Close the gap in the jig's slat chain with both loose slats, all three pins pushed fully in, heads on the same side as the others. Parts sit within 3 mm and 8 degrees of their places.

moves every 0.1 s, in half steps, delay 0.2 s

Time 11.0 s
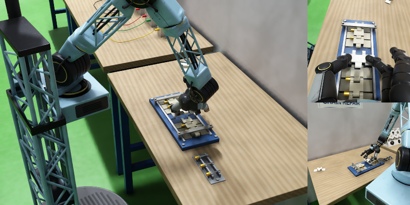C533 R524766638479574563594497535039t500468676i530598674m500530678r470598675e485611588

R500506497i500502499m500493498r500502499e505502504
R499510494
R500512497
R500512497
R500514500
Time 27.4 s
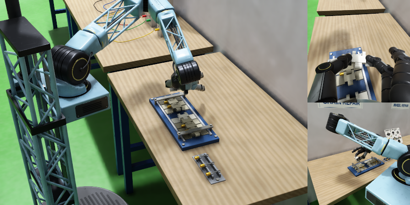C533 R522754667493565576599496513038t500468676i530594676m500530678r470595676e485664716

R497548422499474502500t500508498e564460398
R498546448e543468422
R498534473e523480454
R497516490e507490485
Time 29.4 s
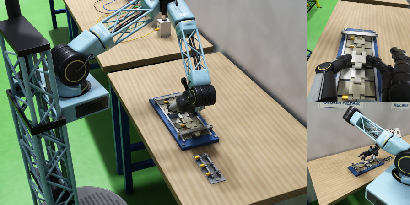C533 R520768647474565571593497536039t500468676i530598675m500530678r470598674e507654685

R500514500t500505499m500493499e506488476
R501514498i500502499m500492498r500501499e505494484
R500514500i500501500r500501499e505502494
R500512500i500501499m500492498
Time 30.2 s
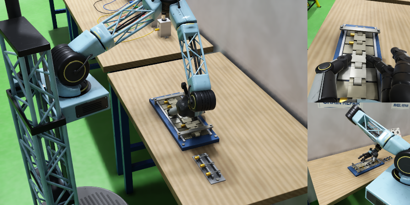C533 R520774647474565572593497536039t500468676i530599674m500531678r470599674e509652679

Rt500505499m500491498r500499501
Rt500506498i500497501m500490497r500498501
Rt500507498i500497501m500488497r500497502
Rt500508498i500497501
Rt500504499i500500501m500494498r500499500
Rt500499500i500502499m500500501r500502499
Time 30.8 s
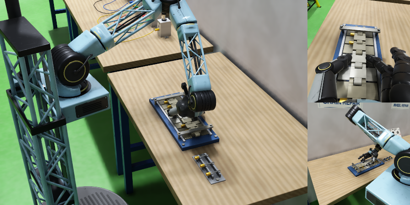C533 R520774647474565571593497536039t500468676i530597675m500531678r470598675e509653680

Ri500502499m500501500
Rt500498500
Rm500501499
Rt500498500
Rt500495500m500504500
Rt500494500m500503500
hold
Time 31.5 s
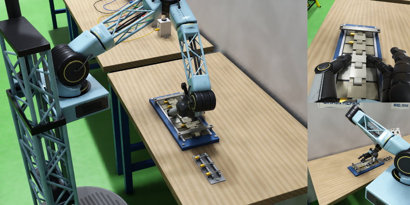C533 R520774647474565571593497536043t500467676i530598674m500533678r470599674e509653679

Rt500496500
R500500500t500497501
hold
R500490500
R500472500
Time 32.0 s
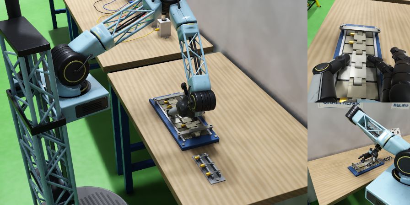C533 R520774647474565571593497536050t500462675i530598674m500536678r470599674e509653679

R500452500t500501500i500510495r500510495e481466505
R500438500t500502500i500518489r500516490e473458509
R499440502i500518488m500499500r500518489e471448495
R499452502i500515489r500515489e475438473
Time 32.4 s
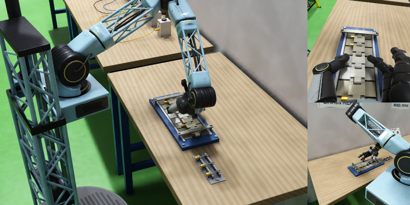C533 R520769646474565571593497536052t500460676i530601674m500536678r470601673e507648680

R500470497i500510492r500510492e483450469
R501486498i500506495e493476482
Ri500503497r500505496e498494496
Ri500502498
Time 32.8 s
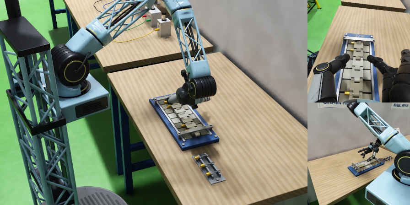C533 R520758646475565571593497536050t500462676i530621660m500535678r470619662e501637676

Rr500505496
B497500500
B487500500
B473500500
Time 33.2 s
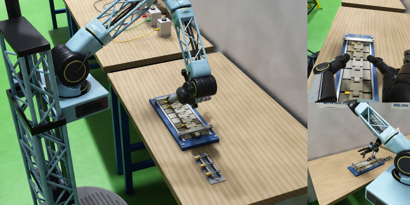C533 R520758647474565571593497536049t500462676i530624657m500535678r470624658e501636676

R495498496500500500500r500502498 B460500500
B450500499
B443500499
Rr500503497 B439500499
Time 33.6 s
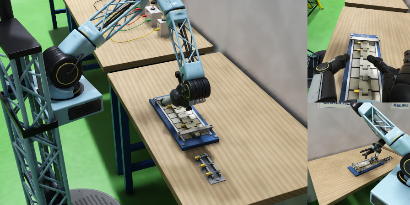C533 R511758641474565571593497537049t500462676i530624657m500535678r470623659e492636670

B438500500
B442500500
B449500500
B459500500
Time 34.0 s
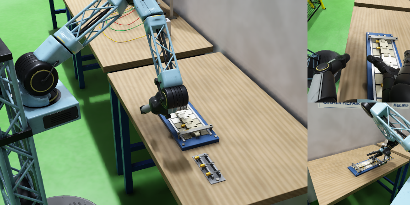C533 R490758628474565571593497536049t500462676i530624657m500535678r470622659e471636657

B471500500
B485500500
hold
hold
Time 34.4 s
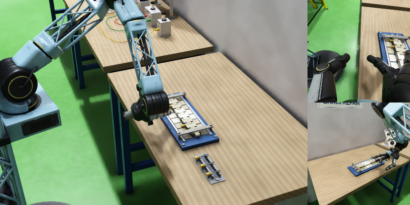C533 R474758618474565571593497536049t500462676i530624657m500535678r470622659e455636648

hold
hold
hold
R520500478498510499500t500502500m500499500r500502498
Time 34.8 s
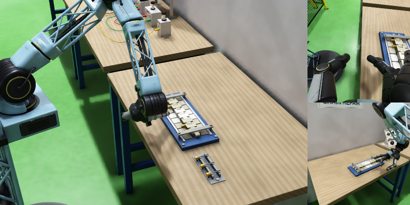C533 R473758618474565571593497536049t500462676i530624657m500535678r470622659e454636647

R540500452497520498500t500505500m500495500e522508469
R555502429496534499500t500508500m500492500e529512456
R563502422494546498500t500511500m500490500r500503497e527508452
R565500416491556498500t500505500m500497500e520502455
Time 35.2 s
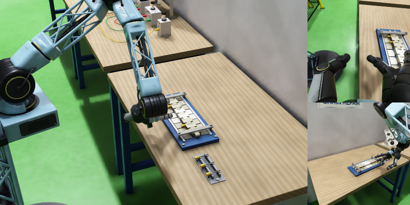C533 R478758613480566572595497530047t500464676i530624657m500534678r470622660e457637644

R566500415490562500500t500509497i500498502m500488496r500502498e514498463
R565502419490566500500t500502500i500501500m500498500r500504497e507496475
R565502419488570499500t500504500m500496501e500494487
R565500419487572500500t500508498i500498502m500490497r500502498e496492499
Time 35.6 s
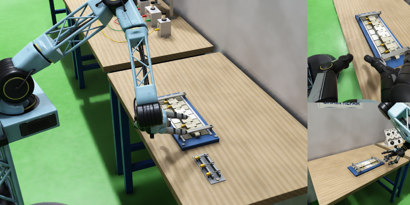C533 R492759595507570571600498492029t500472676i530624657m500525678r470621661e461638634

R567500420488572503500t500501500i500499500m500500501r500502498e494494511
R567502423489570504500t500503499m500496499r500501499e494498518
R569504424491568505500t500498501i500502498m500505502e494506524
R570506423491562505500i500502499e500514523
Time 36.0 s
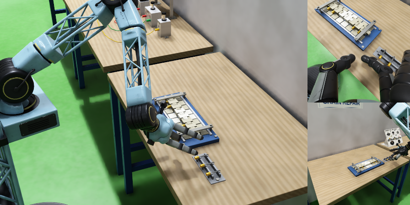C533 R507759577539576553583497444014t500478675i530623658m500516676r470624658e462637632

R573510422491556505500m500503501e508522516
R569520427494548505500e516532505
R561530434495536504500e524540496
R546536450494522501500e525540487
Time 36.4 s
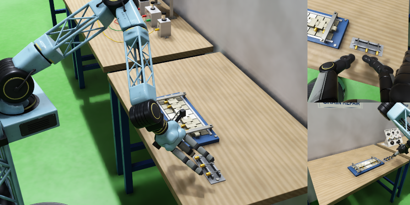C533 R523761560553580527550496414020t500477675i530626656m500521678r470625657e463640635

R529534469e523534487
R514520485e513522493
Re504510501
hold
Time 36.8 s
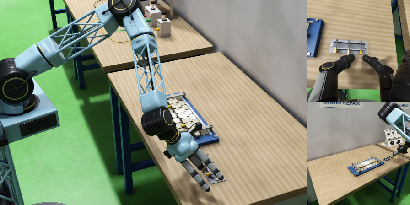C533 R533767549555582516535495406021t500477676i530625657m500521678r470625657e468648632

hold
hold
hold
hold
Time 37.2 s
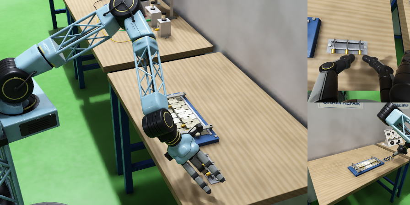C533 R533768548555582515534494406021t500477676i530625657m500521678r470625657e469649632

R513516500500498500500
R524532501
R524538501
R514532501
R506524499e510522497
